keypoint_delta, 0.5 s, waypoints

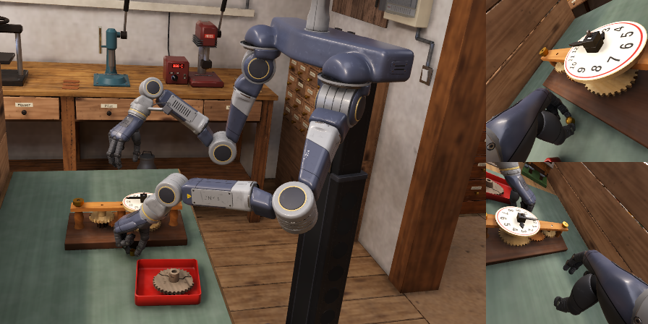R -304 632 1485, 1 100 0, -60 0 -80, 55, tips 15 12 125, 24 81 125, 6 82 125, -10 40 66, -21 39 60. L -221 750 1170, 0 100 0, 96 0 -29, 3, tips 15 -34 124, 16 -59 125, 6 -44 71, -10 -40 63, -21 -40 57. Base. Camera 777, 3 38 93, 100 -9 0

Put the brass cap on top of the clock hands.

R500501500499500501498500503t500500500i500500500m500500500r500499500l500500500 L500469499496500502504499499t501490497i501510497m500500494r500499494l500499496 B500500500
